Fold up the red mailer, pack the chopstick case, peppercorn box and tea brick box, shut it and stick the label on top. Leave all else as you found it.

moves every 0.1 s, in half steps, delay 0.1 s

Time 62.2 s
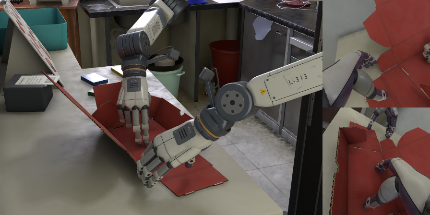C523 R488628513509600498495498400087t516494625i524597626m506594624r491541563l479540557e504567615 L501622460487591540595500531082t515502624i518406625m504405625r487404621l472403606e600540426

Rr500499501l500499501 L549506563502500499500
L556510571503494497500i506505502
L540514585503488497500i507510503
Rt499505501r500500501 L507506589502482499500i508507502m501500500e509560537
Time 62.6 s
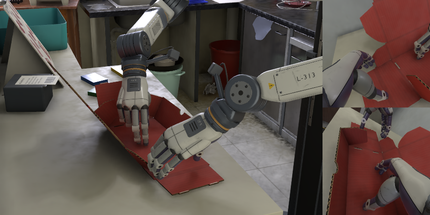C523 R488628513509600497494497400088t516491624i524597626m505590624r490540564l478539558e504567616 L508622468485591539594501535085t515502624i515400624m503405625r487404621l472403606e608546428

Ri500501500 L472510591501480497500i508505502
L441514582500484496500i507499501
L427510568496490495500i505498500
L432504559494496496500i504498499
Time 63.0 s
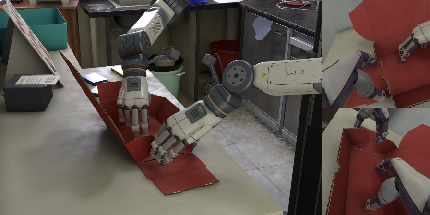C523 R488628513509600497494498400088t516492624i524598626m505591624r490540565l478539558e504567616 L504623484480591536588501547081t513502624i522409626m504405625r487404621l472403606e605559437

L455502540i503497499
L483502513497500499500t502500500i502497499
L521500471i501497500e521482477
L548494440502500499500i500497500
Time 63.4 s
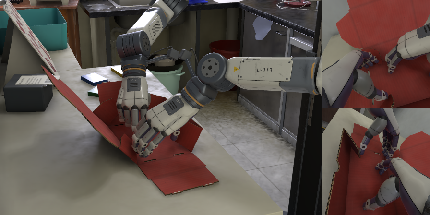C523 R487628513509600497494498400088t516492624i524598626m505591624r490540565l478539558e504567616 L495623492481593533587500549081t515501624i526407626m504405625r487404621l472403606e595564443

L558486425t501501500i499497500
L551476436497500497500t500501500i496499500
L529456464486500492500i495500500
L507440489475500486500t499500500i496501500
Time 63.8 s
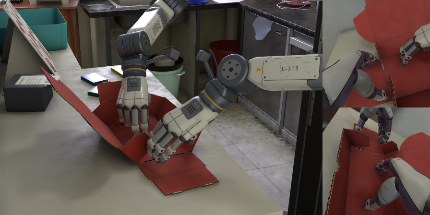C523 R488628513509600497494498400088t516492624i524598626m505591624r490540565l478539558e504567616 L506620480482593532587500549083t516502624i525404626m504405625r487404621l472403606e606557435

L483440511473500480500
L470450522476502475500e412488509
L459462532479504472500e391490523
L454472536481504471500
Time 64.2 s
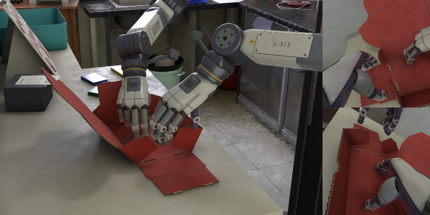C523 R488628513509600497494498400088t516492624i524598626m505591624r490540565l478539558e504567616 L506609480493598517587497549083t515502624i521404626m504405625r487404621l472403606e597553434

L467484525488502479500
hold
hold
hold
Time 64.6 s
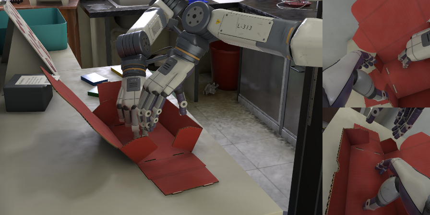C523 R487628513509600497494498400088t516492624i524598626m505591624r490540565l478539558e504567616 L500605485508599508587489548083t515502624i521404626m504405625r487404621l472403606e582552438

hold
hold
L494506496
L493506494
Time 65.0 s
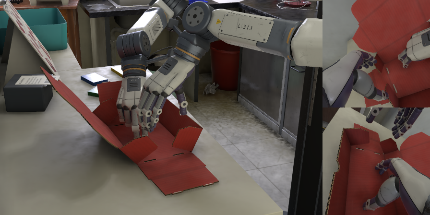C523 R488628513509600497494498400088t516492624i524598626m505591624r490540565l478539558e504567616 L500605485508599508587489548083t515502624i521404626m504405625r487404621l472403606e582552438

hold
hold
hold
Lt500501500i500498499
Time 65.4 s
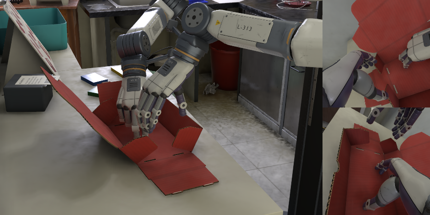C523 R488628513509600497494498400088t516492624i524598626m505591624r490540565l478539558e504567616 L500605484508599508587489548083t515502624i521404626m504405625r487404621l472403606e582552439

Lt500509498i500489496m500494498r500497500l500499500
Lt500521493i500480492m500482494r500487496l499494497
Lt500529486i500472486m500472488r500480493l499487493
Lt501526484i500480488m500472485r500472486l499480485
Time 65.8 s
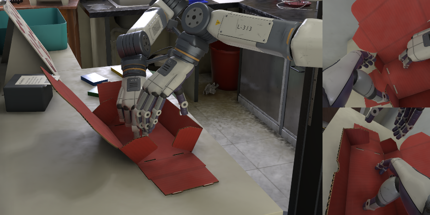C523 R488628513509600497494498400088t516492624i524598626m505591624r490540565l478539558e504567616 L500605484508599508587489548096t515510623i521394622m504398623r487400621l472402605e582552439

Lt499514489i500485489m500482489l499480483
Lt500506493
Lm500497498r500493495
hold
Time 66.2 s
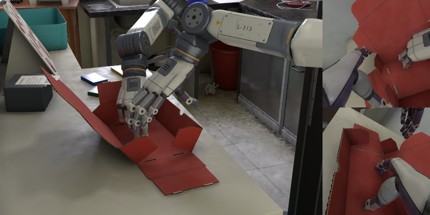C523 R488628513509600497494498400088t516492624i524598626m505591624r490540565l478539558e504567616 L500605484508599508587489548096t515536608i521371608m504371609r487373608l471381591e582552439

L493512498500502500500l499496496
L485532501500508500500
L481546505500512500500l499496496
L482548504500512500500l499497496
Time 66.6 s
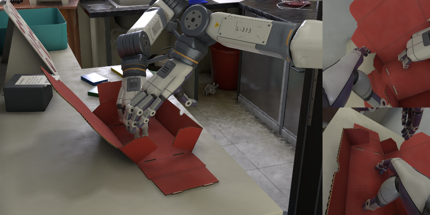C523 R488628513509600497494498400088t516492624i524598626m505591624r490540565l478539558e504567616 L499607484508599508588490546096t515536606i521370607m504370608r487369605l470378587e582553439

L486542503500508500500
L493538498
L503526501501502502500
L517512506500500504500
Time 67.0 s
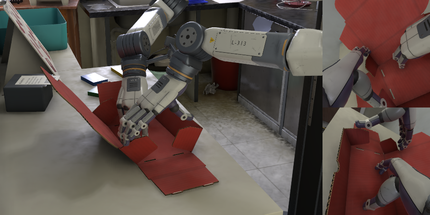C523 R488628513509600497494498400088t516492624i524598626m505591624r490540565l478539558e504567616 L496615485508599507591490541096t515536606i521370607m504370608r487369605l469375584e581555442

L528502511500500504500
L533502513498500505500m500503502e521502492
L533506513498500505500m500504502
L531512514500500504500m500505503
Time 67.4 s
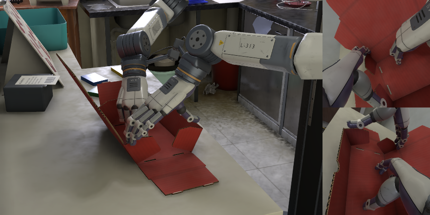C523 R488628513509600497494498400088t516492624i524598626m505591624r490540565l478539558e504567616 L501616487504600506591494540096t515536606i521370607m504367606r487369605l469375583e585557441

R505510502 L525516510498500505500
R505486502 L515522505496500508500m501507504
R504476500 L505522502498498505500m501508504
R500478500t500501500m500503500r500500501l501500501 L504518500501500502500m501509505
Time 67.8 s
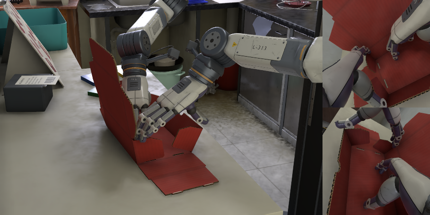C523 R488627514510600498495499400087t515495624i524598626m506595625r490540565l478539558e504567616 L505618490497600503591501541096t515536606i521370607m504365605r487369605l469375583e589559441

Rt500499500 L504514500501500497500m501510506
R500498500t500499500 Lm501511507
Lm501512507
hold
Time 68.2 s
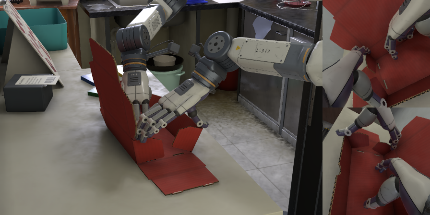C523 R488624514510599499495500400088t515495624i524598626m506598625r490540566l479539559e503566616 L505618489494600501591505541096t515536606i521370607m504366605r487369605l469375583e591560441

Lm500513507
R500500500
R502500499 Lm500514508
hold
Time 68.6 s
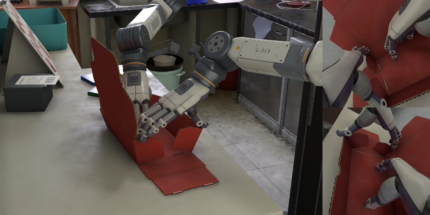C523 R489624514510599500495500400088t515495624i524598626m506598625r490540566l479539559e503566616 L505618489493600501591506541096t515537606i521370607m504367606r487369605l469375583e591560441

Lm501513508
Lm501513507
Lm501513507
Rt500501500m500499500
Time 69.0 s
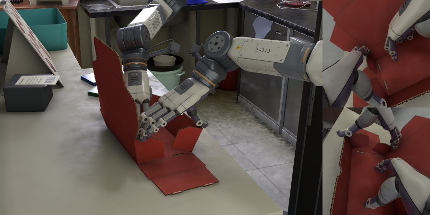C523 R489624514510599500495500400088t515495624i524598626m506598625r490540566l479539559e503566616 L505618489493600501591506541096t515537606i521370607m504369608r487369605l469375583e591560441

R498476507500504500500t500512500i500489500m500488500
R501436519500510500500
R499410532497510503500t500511500i500490500m500488500
R498408539492506507500t500510500i500490500m500489500
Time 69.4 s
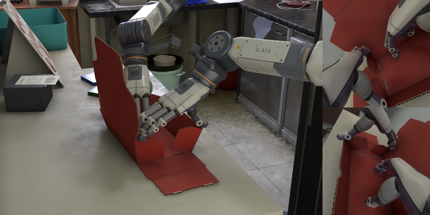C523 R489618515510599499492500400071t515504625i524590626m506589625r490540566l479539559e503564619 L505618489493600501591506541096t515537606i521370607m504370608r487369605l469375583e591560441

R496422546483498517500t500509500i500491500m500495500 Lm501512507
R494434553476488526500t500503500i500497500m500495500
R488450566472482528500t500502500i500497500
R480466573470478524500
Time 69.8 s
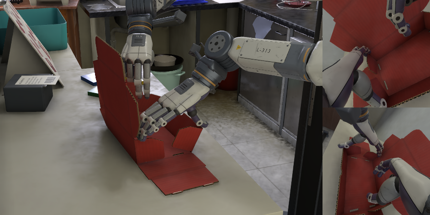C523 R488602524499599488493488401052t515514625i524580626m506580625r490540566l479539559e503558634 L505618489493600501591507541096t515537606i521370607m504370608r487369605l469375583e591560441

R472486579472476517500t500509499i499493499m500495499r500500498l500501499
R463504580477478508500t500504499i500497499m500497499r499500500l500501500e523448575
R455516585480478503500t500500499i500501500m500501500r500500501l500500501e540482556
R452520590479476501500t500497500r500500501e549506541
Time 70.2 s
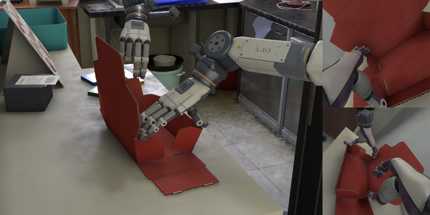C523 R483597539490595469511470405042t515519624i523575625m506576625r490540565l479540559e507547653 L505618489493600501591507541096t515537606i521370607m504370608r487369605l469375583e591560441

R451520593478474499500i500502500e545514528
R450518595477474500500
R451524593477474500500
R460544581477480500500
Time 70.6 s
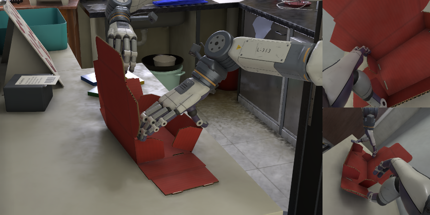C523 R474600557497589454526457414048t515516624i524578625m506579625r490540566l479539560e515549659 L505618489492600501591507541096t515537606i521370607m504370608r487369605l469375583e591560441

R471558564480488497500 Lm501511506
R485544535
R493520511
R497504497502498499500
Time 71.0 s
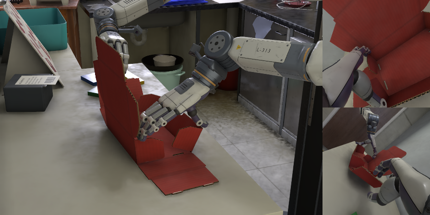C523 R468608570502582442533445423048t515516624i524578625m506579625r490540566l479539560e518555656 L505618489492600500591507541096t515537606i521370607m504370608r487369605l469375583e591560441

R499502496
hold
hold
R496522495497500499500 Lm501511505
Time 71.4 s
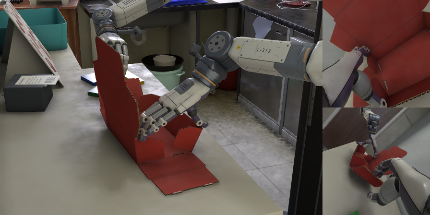C523 R467609570503582443534445423048t515516624i524578625m506579625r490540566l479539560e518555656 L505618489492600501591507541096t515537606i521370607m504370608r487369605l469375583e591560441

R491550488495500498500
R499544468492500496500
R514506446492500495500e498520477
R527474428490500495500e501510491
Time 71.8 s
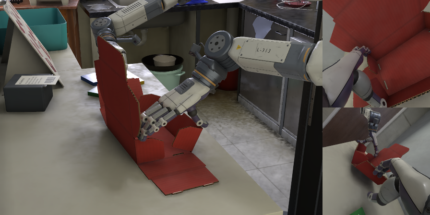C523 R467615567504580440533442425048t515516624i524578625m506579625r490540566l479539560e518560650 L505618489493600500591507541096t515537606i521370607m504371608r487369605l469375583e591560441

R533466422490500495500e505512490 Lm501509506
R534474419490500495500m501500500e508520480 L505516502
R533486417490500495500e507526472 L507516502
R525496435490500497500e505522475
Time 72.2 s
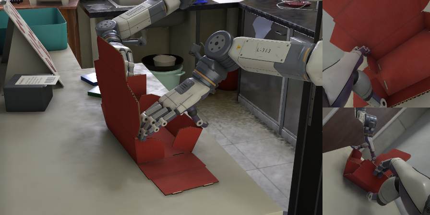C523 R473609552507575435531436430048t515516624i523578625m506579625r490540566l479539560e519563647 L505618490493600501591506541096t515537606i521370607m504370608r487369605l469375583e591560441

R511500466
R501500491
Lm500511506
Ri500502501
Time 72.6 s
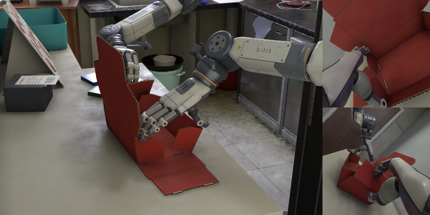C523 R477608544508573432530433432048t515516624i523577625m507579625r490540566l479539560e519566644 L505618490493600501591506541096t515537606i521370607m504369608r487369605l469375583e591560441

Lt501499502
Lt506492509
Ri501501500 Lt507483514
Lt507475515
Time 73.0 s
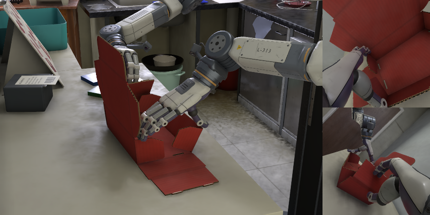C523 R477608544508572432530433432048t515516624i523578626m507579625r490540566l479539560e519566644 L505618490493600501591506541096t517535609i521370607m504369608r487369605l469375583e591560441

L502516499t508466515
Lt507463511
Lt504462506
Lt495474501
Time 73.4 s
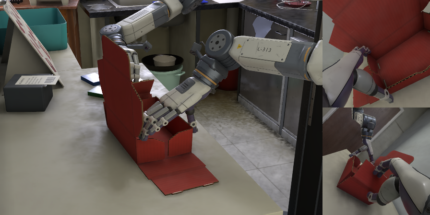C523 R477608544508572431530433432048t515516624i524579626m507579625r490540566l479539560e519566644 L506618490493600501591506541096t525505625i521370607m504370608r487369605l469375583e591560441

Lt497494500
Ri500500499 Lt506505499
hold
Lt495510500
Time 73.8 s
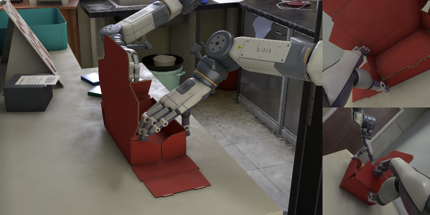C523 R477608544508572431530433432048t515516624i524579626m507579625r490540566l479539560e519566644 L506618490493600501591506541096t524491626i521370607m504369608r487369605l469375583e591560441

Ri499500500 Lt488511499
Lt487512498
Lt486511495
Ri500500501 Lt489508495
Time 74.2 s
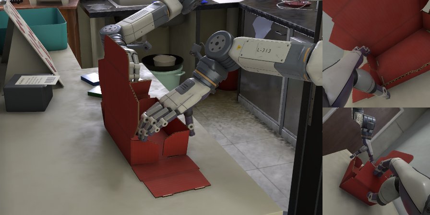C523 R477608544508572432530433432048t515516624i524578625m507579625r490540566l479539560e519566644 L505618490493600501591506541096t518504625i521370607m504370608r487369605l469375583e591560441

Lt499509497
Lt507503500
Lt509501501
Lt506498501
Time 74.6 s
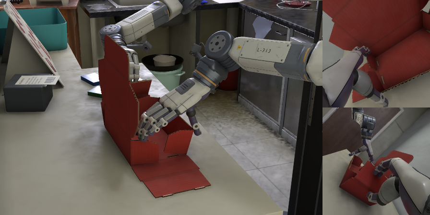C523 R477608544508572431530433432048t515516624i524578626m507579625r490540566l479539560e519566644 L505618490493600501591506541096t512515622i521370607m504370609r487369605l469375583e591560441

R501506491499502498500 Lt499496502
R505516475497506497500 Lt496495501
R511522462499506498500 Lt495496501
R516524456510506503500 Lt498499500
